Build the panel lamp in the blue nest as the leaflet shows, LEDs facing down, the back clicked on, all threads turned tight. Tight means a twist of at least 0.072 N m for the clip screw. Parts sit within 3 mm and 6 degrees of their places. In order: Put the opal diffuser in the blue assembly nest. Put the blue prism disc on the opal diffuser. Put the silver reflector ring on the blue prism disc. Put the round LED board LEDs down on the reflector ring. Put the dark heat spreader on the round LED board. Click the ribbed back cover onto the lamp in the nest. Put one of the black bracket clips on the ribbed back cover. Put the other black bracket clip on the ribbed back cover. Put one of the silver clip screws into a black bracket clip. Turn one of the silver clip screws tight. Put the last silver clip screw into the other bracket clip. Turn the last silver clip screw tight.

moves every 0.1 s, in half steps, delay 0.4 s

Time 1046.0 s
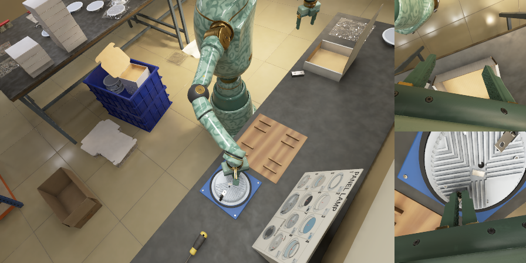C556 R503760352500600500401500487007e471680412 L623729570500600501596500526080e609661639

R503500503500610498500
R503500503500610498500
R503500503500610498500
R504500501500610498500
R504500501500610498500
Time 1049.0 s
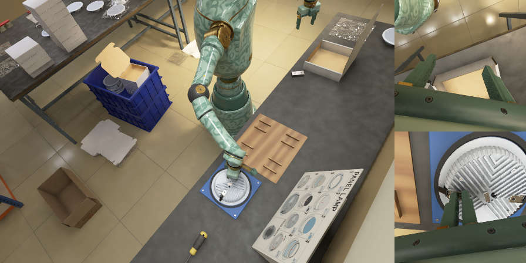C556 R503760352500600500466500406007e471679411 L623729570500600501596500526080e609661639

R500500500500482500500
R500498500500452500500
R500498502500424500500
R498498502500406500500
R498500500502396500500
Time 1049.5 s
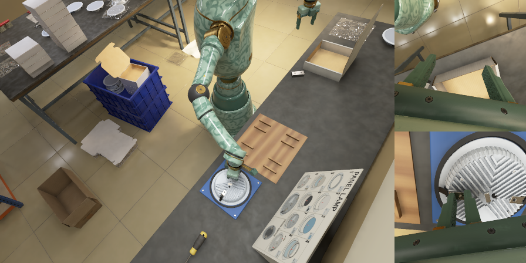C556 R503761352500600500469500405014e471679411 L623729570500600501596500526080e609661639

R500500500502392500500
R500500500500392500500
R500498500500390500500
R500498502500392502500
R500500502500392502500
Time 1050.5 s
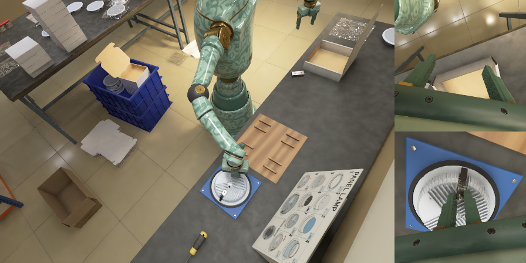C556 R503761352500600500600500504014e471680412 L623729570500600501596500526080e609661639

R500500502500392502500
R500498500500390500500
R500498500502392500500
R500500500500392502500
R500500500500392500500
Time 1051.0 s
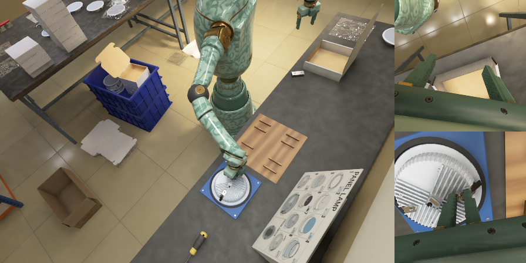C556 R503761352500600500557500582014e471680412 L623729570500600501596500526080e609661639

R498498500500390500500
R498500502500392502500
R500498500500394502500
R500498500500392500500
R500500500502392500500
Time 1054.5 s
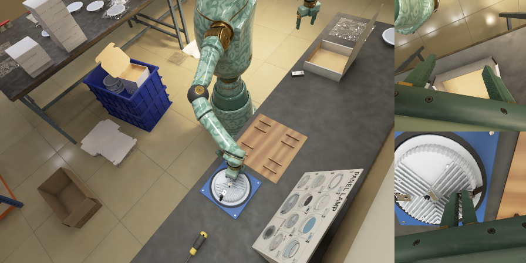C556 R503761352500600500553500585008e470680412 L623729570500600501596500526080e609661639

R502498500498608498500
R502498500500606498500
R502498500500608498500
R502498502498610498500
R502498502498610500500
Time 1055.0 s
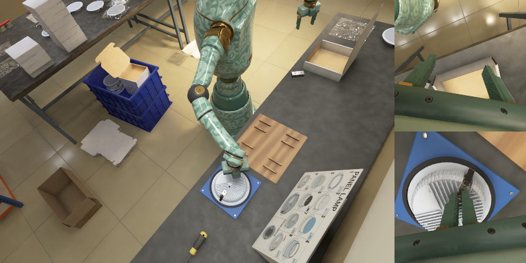C556 R503761352500600500600500499008e470680412 L623729570500600501596500526080e609661639

R502498500500608500500
R502498500500608498500
R502498502498604498500
R500498502498594498500
R502498502500576498500
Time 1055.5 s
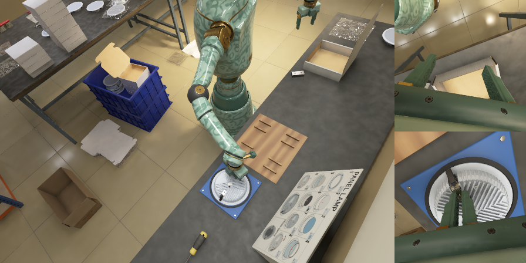C556 R503761352499600500551500414008e470680412 L623729570500600501596500526080e609661639

R502498502500544500500
R502498502500514500500
hold
hold
R502498502500500500506
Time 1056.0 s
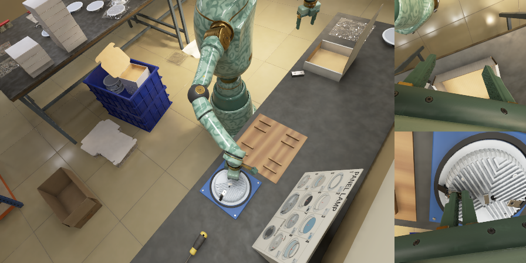C556 R503761352500600500470500405008e471680412 L623729570500600501596500526080e609661639

hold
hold
R498500500
R498500500500484500500
R500500500500454500500
R500498500500426500500
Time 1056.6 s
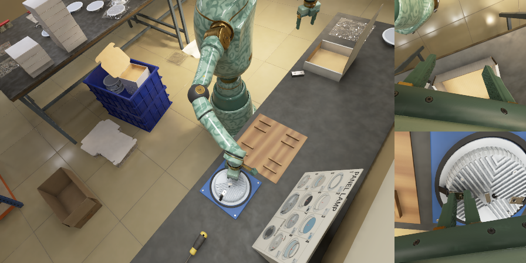C556 R504761352500600500467500406014e471680412 L623729570500600501596500526080e609661639

R498500500500408500500
R498500500500396500500
R500500502502392500500
R500498502502392502500
R500498500500392502500
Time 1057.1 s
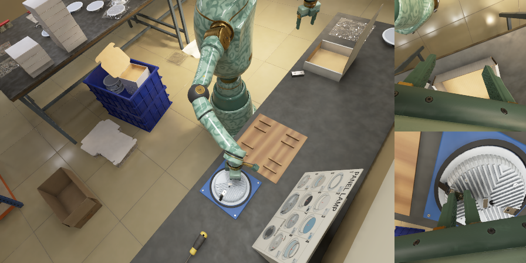C556 R504761352500600500498500400014e471680412 L623729570500600501596500526080e609661639

R498498500500390500500
R500498500500392500500
R500500500500394500500
R500500500502392500500
R500500502502392502500
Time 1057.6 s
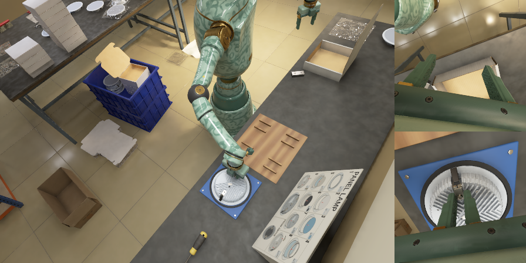C556 R503761352500600500589500454014e470680412 L623729570500600501596500526080e609661639

R500500502500392502500
R500498500500394500500
R498498500500394500500
R498500500500392500500
R500498500500392502500
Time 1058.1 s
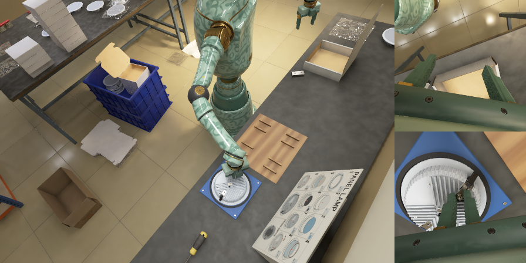C556 R503761352500600500590500543014e470681412 L623729570500600501596500526080e609661639

R500498502500390502500
R500500502502392500500
R500500500502392500500
R500500500500394500500
R500500500500394502500
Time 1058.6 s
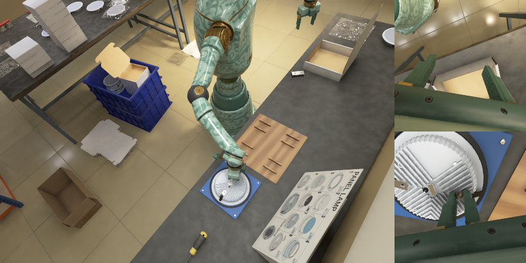C556 R503761352500600500511500599014e470681412 L623729570500600501596500526080e609661639

R500498500500392500500
R500500500500392500500
R498498500500392500500
R500498500500398500500
R500500500500412500500
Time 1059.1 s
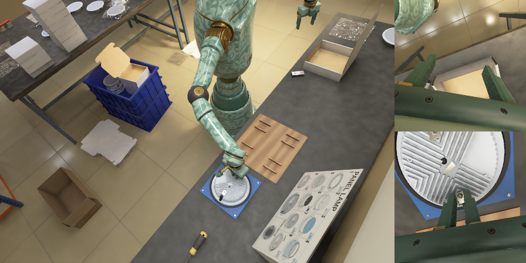C556 R503761352500600500421500562014e470683412 L623729570500600501596500526080e609661639

R500500502500434500500
R500498500500470500500
hold
R500500500500500500500
hold
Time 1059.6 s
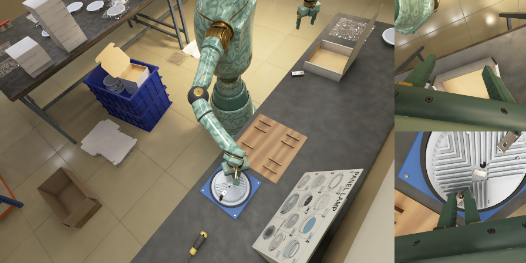C556 R503761352500600500404500471014e470684413 L623729570500600501596500526080e609661639

hold
R500500502500500500487
hold
hold
hold
R502498502500516500500
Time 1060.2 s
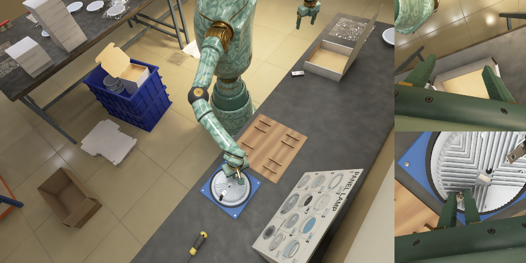C556 R503761352500600500409500458014e470684413 L623729570500600501596500526080e609661639

R502500502500548500500
R502500502498578500500
R502500502498602498500
R502498500500614498500
R502498500500616498500
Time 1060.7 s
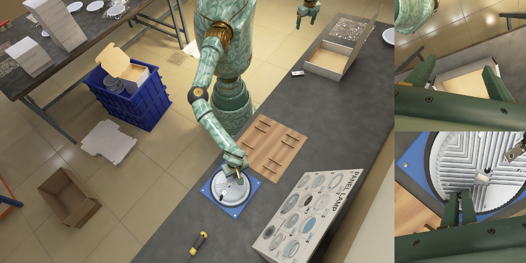C556 R503761352500600500407500462007e470684413 L623729570500600501596500526080e609661639

R502498500500618498500
R502498502498618498500
R502498502498614500500
R502498502500614498500
R502498500500616498500
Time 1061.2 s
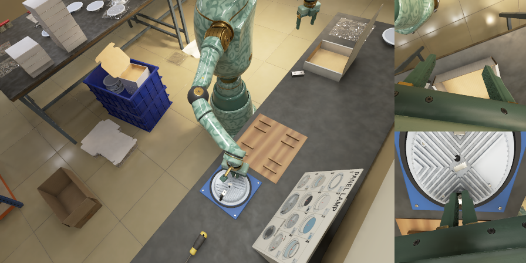C556 R503761352500600500414500551008e470683412 L623729570500600501596500526080e609661639

R502498500500616498500
R502498502498618498500
R502498502498616498500
R502498502500614498500
R502498502500616498500
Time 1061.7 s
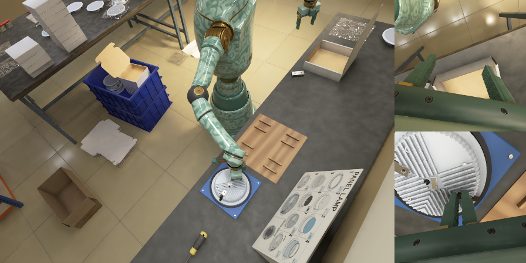C556 R503761352500600500518500598008e470682412 L623729570500600501596500526080e609661639

R502498502500618498500
R502498500500618498500
R502498500500616498500
R502498502498618498500
R500498502498618500500
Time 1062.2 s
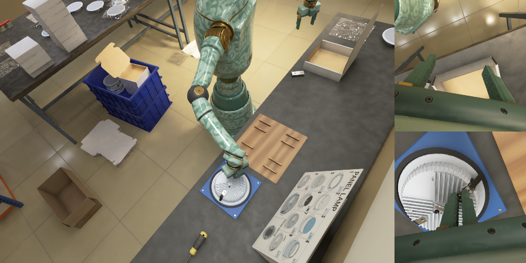C556 R503761352500600500592500540008e470681412 L623729570500600501596500526080e609661639

R498498500500616500500
R498498502500616498500
R498498502498616500500
R496498501500610500500
R497500503500596500500
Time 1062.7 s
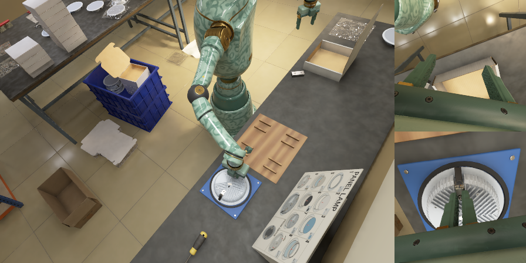C556 R504761352500600500577500436008e470681412 L623729570500600501596500526080e609661639

R497500503500572500500
R497498503500536500500
hold
hold
R497500503502500500513
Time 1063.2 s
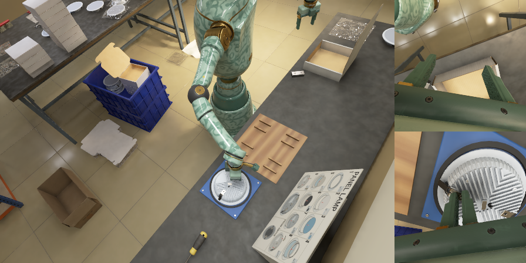C556 R504761352500600500485500401008e470681412 L623729570500600501596500526080e609661639

hold
hold
hold
hold
hold
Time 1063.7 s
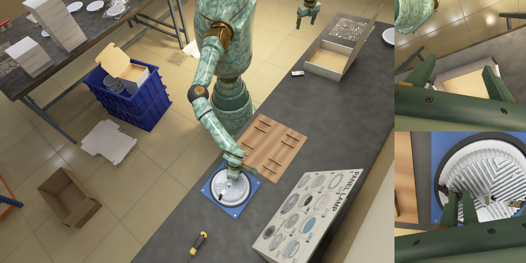C556 R503761352500600500469500405020e470680412 L623729570500600501596500526080e609661639

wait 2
R500498500
R500490500
R500480500
R500468502
R500462502
R498464500
R500472500
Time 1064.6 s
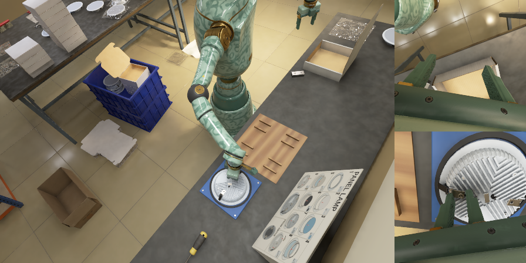C556 R503759352500600500469500405020e470680412 L623729570500600501596500526080e609661639

R500482500
hold
hold
R500500502
hold
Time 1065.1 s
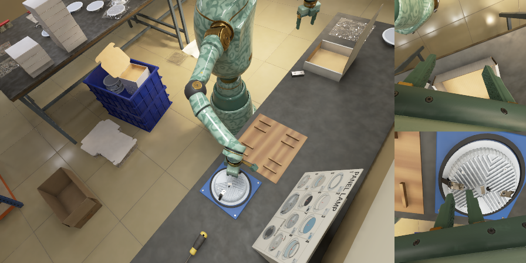C556 R503751352500600500470500405020e468674412 L623729570500600501596500526080e609661639

L498498500500500500492
L495498487500492500500
L490496471500482500492
L483506447500470500500
L476520425498458500492
L471534409498448500500
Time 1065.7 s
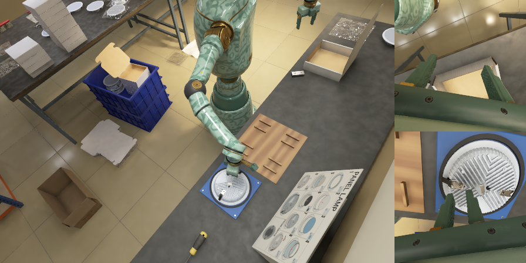C556 R503751352500600500470500405020e468673412 L623729570500600501596500526072e609661639

L467542400498442500492
L466550398498440500500
L466552398496440501492
L467554400496442501500
L467558402498442500492
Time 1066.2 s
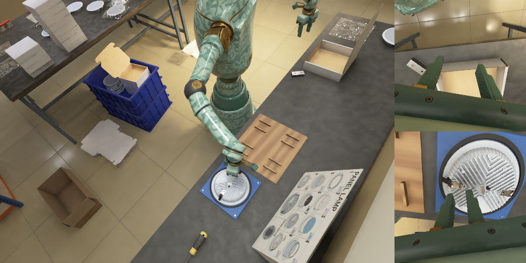C556 R503751352500600500470500405020e468673412 L617734551500600501580499560048e619658617

L471556411498450500500
L476550427496458499492
L482542451496470499500
L490532473498482500496
L496518489
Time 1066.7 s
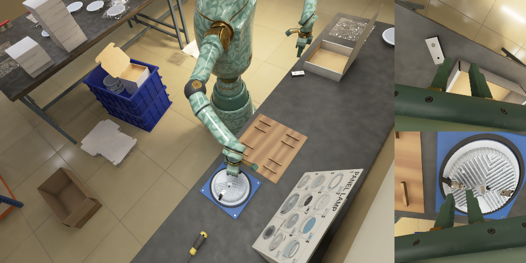C556 R503751352500600500470500405020e468673412 L609748527500600502541499591032e622663591

hold
hold
hold
hold
hold
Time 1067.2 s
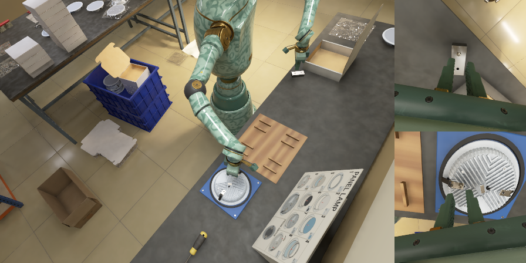C556 R503751352500600500470500405020e468673412 L605758515500600501517499598020e620669577

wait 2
L498518500
L497536497498498502500
L498540498
L500536500
L500526502
L500518502
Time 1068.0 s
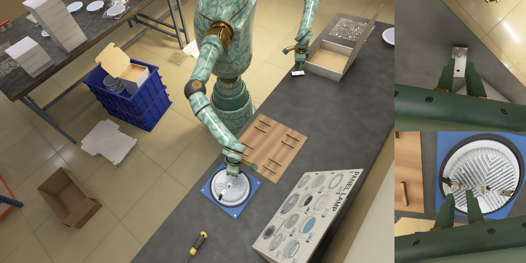C556 R503751352500600500470500405020e468673412 L605762514500600500517500599020e620672576

hold
hold
hold
hold
L500502502
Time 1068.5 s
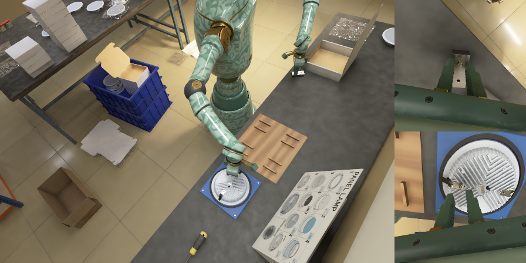C556 R503751352500600500470500405020e468673412 L605767514500600499517501599020e620676576

hold
hold
L500502500500500500494
hold
L500502500500500500495
hold
L500502502500500500497
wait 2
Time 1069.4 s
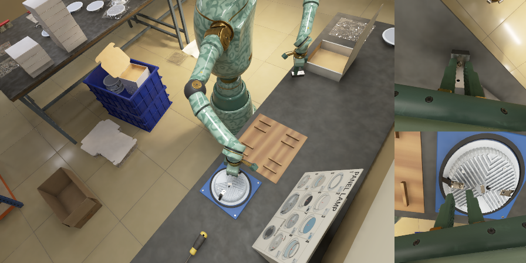C556 R503751352500600500470500405020e468673412 L605767514499600500517500599014e620676576

hold
L498490500
L498476500
L500452500
L500434502500498500500
L498420502500482500500
L500418502500466500500
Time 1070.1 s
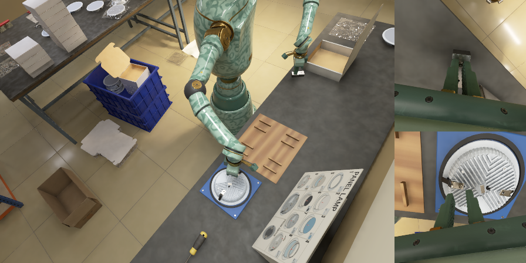C556 R503751352500600500470500405020e468673412 L605767514499600500517500599008e620676575

L500434502500464500500
L500454502500470500500
L500478502500484500500
hold
hold
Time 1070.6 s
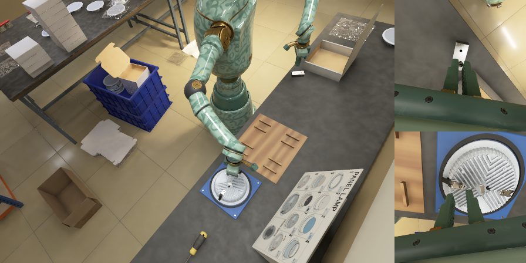C556 R503751352500600500470500405020e468673412 L605749514500600499504501600008e620663578

hold
B501497497
B503491492
L498498498 B505484487
B507478481
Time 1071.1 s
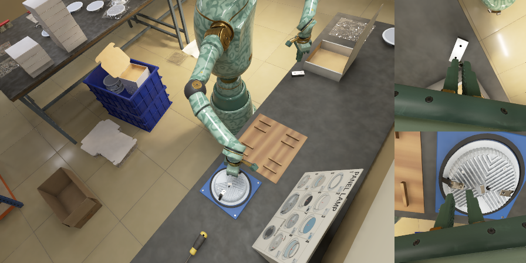C556 R503751352500600500470500405020e468673412 L605743515500600499490501600008e620657579

B509472476
B511466471
B512459466
B513454461
B515450457
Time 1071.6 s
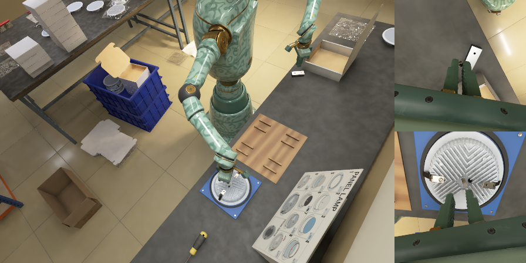C556 R493751344500600500465500406020e462673407 L602743502500600499495501600008e620657568

R498500500 B516446454
B517442452
B517440450
B518437447
B518436446
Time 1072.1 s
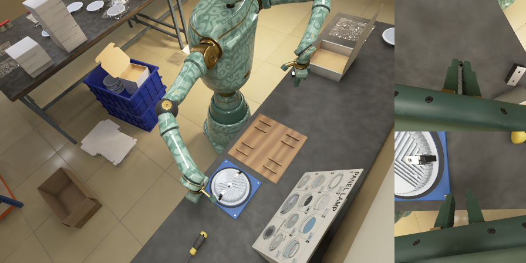C556 R460751323500600500452500412020e440673390 L590743464500600499510501600008e618657529

B518435445
B518436446
B518437447
B518437447
B517440449
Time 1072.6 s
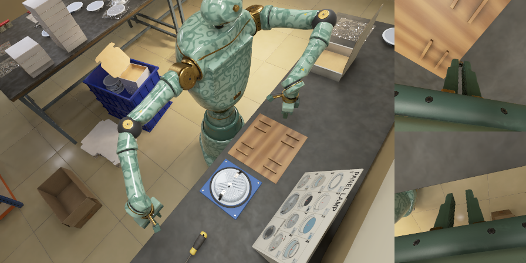C556 R404751301500600500434500425020e396673369 L562743409500600500531500595008e601657462

B516444453
B516446454
B515451458
B513456463
B512460467
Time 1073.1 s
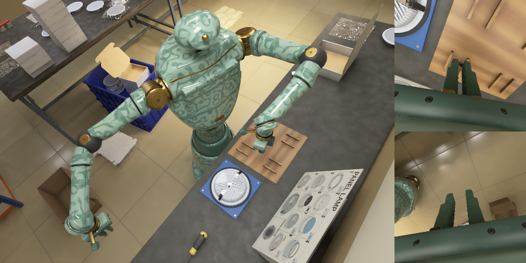C556 R351751291500600500421500439020e357674360 L527743367500600500549500587008e576657412

B510466472
B508473477
B507479482
B505485487
B503492493
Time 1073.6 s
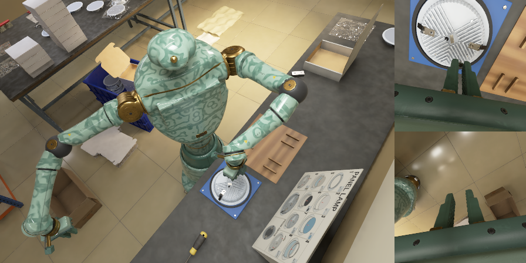C556 R316751291501600500414500450020e332674359 L500743344500600500560500580008e556657384

hold
hold
hold
hold
hold
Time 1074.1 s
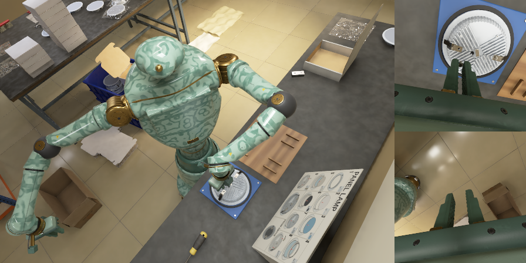C556 R302751292501600500411501454020e320674359 L488743335500600500564500577008e545657370

hold
hold
L500514500
L498530500
L496542499
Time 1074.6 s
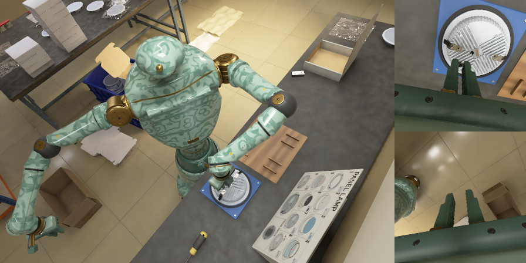C556 R302751292500600500411500454020e320674359 L489743335500600500564501577008e545657370

L497546497500502500500
L497546497
L496542499
L498528500
L500516500
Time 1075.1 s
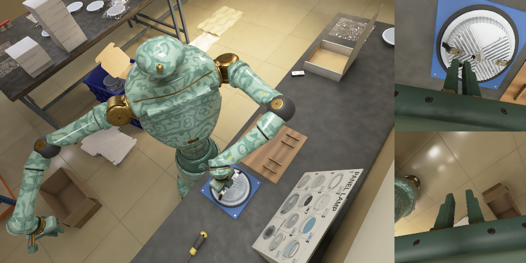C556 R302751292500600500411500454020e320673359 L488752335500600500564500577008e543663368

L500510500
L500508500
L500506500
L500506500
hold
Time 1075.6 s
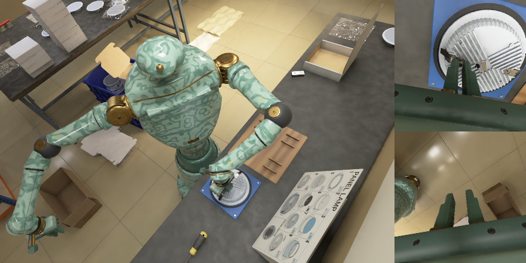C556 R302751292500600500411500454020e320673359 L488759335500600500564500577008e542668367

hold
hold
L501498504500534500500
L501498504500570498500
L501500504500594498500
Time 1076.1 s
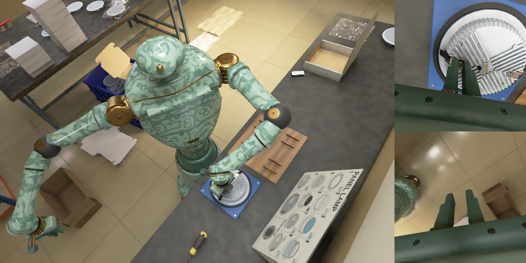C556 R302751292500600500411500454020e320674359 L488760334500600500564501577008e542669367

L501500504500608498500
L501500504502614498500
L501500504502614498500
L503500505500614498500
L503500505500616498500
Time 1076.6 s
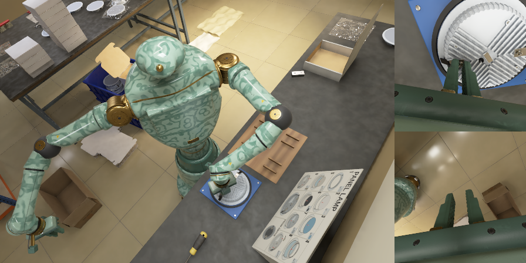C556 R302751292500600500411500454020e320674359 L487760334499600499598501522008e544673368

L503500505501616496500
L503500505501616496500
L503500505500616498500
L503500503500616498500
L503500503500616498500
